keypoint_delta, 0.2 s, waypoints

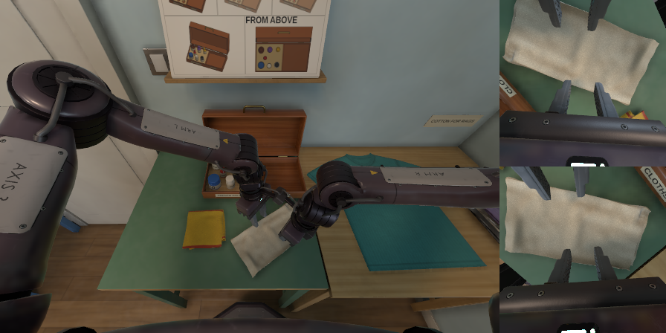R 114 567 235, -17 97 16, 63 -1 77, 34. L 30 567 281, 17 97 -15, -63 -1 -77, 34. Base. Head 0 48. Camera 1432, 0 75 67, 100 0 0

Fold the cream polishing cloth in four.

R493502483497499510508500500 L512502505490500500502499490 B500500500
